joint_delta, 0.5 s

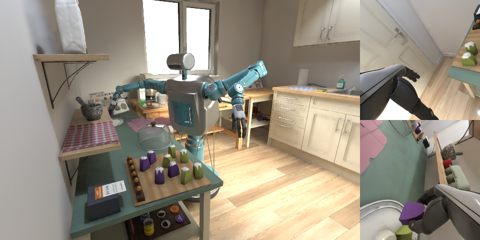R joints 96 110 -92 82 130 -50 -93, 385 -670 140, 27 -31 -91, 76 65 1, 40, tips 14 19 124, 24 74 125, 6 73 125. L joints 58 131 -55 134 71 -50 73, 349 530 210, 0 0 -100, -73 -68 0, 96, tips 15 12 123, 21 -106 124, 4 -106 125. Torso joints 178. Base. Camera 1212 894 556, -72 -63 -30, -65 76 -2

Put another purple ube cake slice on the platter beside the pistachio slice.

R491391522347487492533485t500510498i499496500m499495499
